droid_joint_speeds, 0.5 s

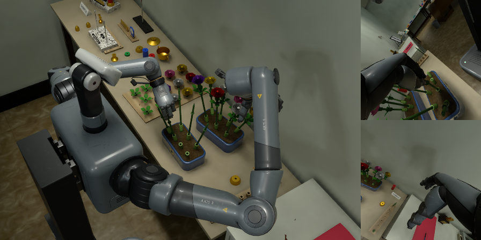R joints 68 73 -24 110 -103 100 -135, 500 -175 1366, 0 0 -100, 100 0 0, 96, tips 17 -13 122, 29 106 124, 6 107 125, -18 107 121. L joints 2 59 -12 114 100 -74 -80, 438 243 988, 14 -17 -98, 19 97 -14, 0, tips 17 -40 123, 24 -56 125, 6 -51 124, -13 -42 59. Torso joints 802. Base. Camera -193 -765 2333, 37 54 -76, 83 -56 1

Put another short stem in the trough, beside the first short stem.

[0.00, 0.00, 0.00, 0.00, 0.00, 0.00, 0.00, 0.00, 0.000, 0.000, 0.000, 0.000, 0.000, 0.000, 0.000, 0.000, 0.000, 0.000, 0.000, 0.000, 0.02, -0.04, -0.05, -0.05, -0.04, 0.02, -0.03, 1.00, 0.000, 0.000, 0.000, 0.000, 0.000, 0.000, 0.000, 0.000, 0.000, 0.000, 0.000, 0.000, 0.000, 0.000, 0.000, 0.000]
